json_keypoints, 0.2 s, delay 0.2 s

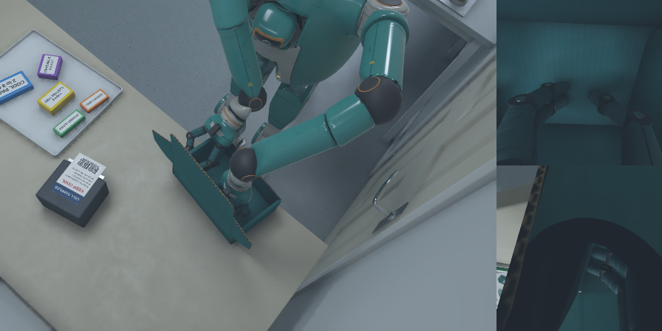R 510 58 886, 71 -17 -69, 20 98 -4, 19, tips 0 -16 144, 12 23 145, -12 16 145. L 530 209 868, 1 -1 -100, 21 98 0, 25, tips 0 22 144, 12 -20 145, -12 -22 145. Base. Camera 936 354 1963, -43 -14 -89, -61 77 17
{"right": {"points": [425.1, 79.3, 968.0, 506.1, 39.4, 886.5, 513.8, 77.5, 884.9], "thumb": [0.0, -16.4, 143.5], "index": [11.5, 23.2, 145.0], "middle": [-11.5, 15.9, 145.4]}, "left": {"points": [528.0, 210.2, 988.2, 534.3, 231.5, 868.1, 524.7, 187.1, 868.3], "thumb": [0.0, 21.5, 143.9], "index": [11.5, -20.2, 145.2], "middle": [-11.5, -21.8, 145.4]}, "base": [0.0, 0.0, 0.000]}

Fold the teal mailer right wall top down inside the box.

{"right": {"points": [421.2, 72.1, 964.3, 505.6, 45.6, 882.5, 510.1, 67.6, 883.0], "thumb": [0.0, 4.0, 135.5], "index": [11.5, 14.1, 142.9], "middle": [-11.5, -3.0, 138.4]}, "left": {"points": [527.1, 212.0, 979.7, 533.4, 237.1, 859.6, 522.2, 185.0, 859.9], "thumb": [0.0, 25.9, 144.8], "index": [11.5, -23.8, 146.3], "middle": [-11.5, -25.0, 146.4]}}
